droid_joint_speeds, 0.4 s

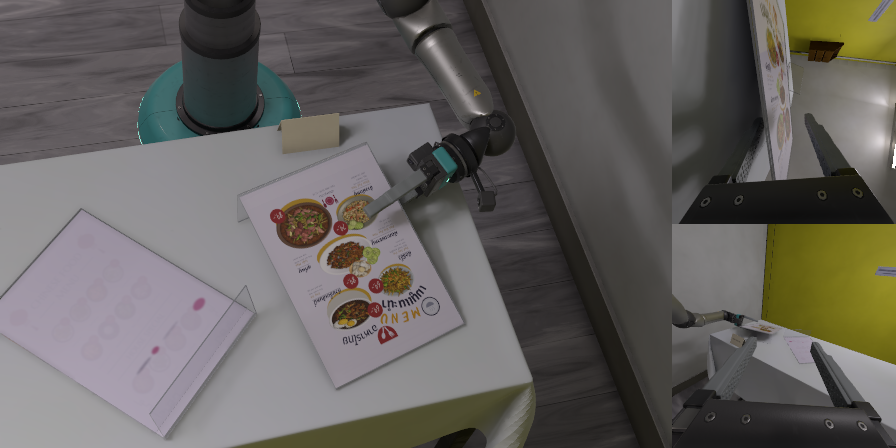R joints 10 35 12 119 -67 73 -49, 368 -115 271, 27 96 -7, 96 -27 6, 80. L joints -3 36 53 58 -75 80 10, 361 519 54, 92 -37 -16, 22 13 97, 60. Torso joints 275. Camera 1038 742 1196, -48 -19 -86, -52 85 10

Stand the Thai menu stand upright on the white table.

[0.00, 0.00, 0.00, 0.00, 0.00, 0.00, 0.00, 0.00, 0.22, 0.22, -0.17, -0.44, 0.08, 0.29, -0.15, 0.60, 0.000]
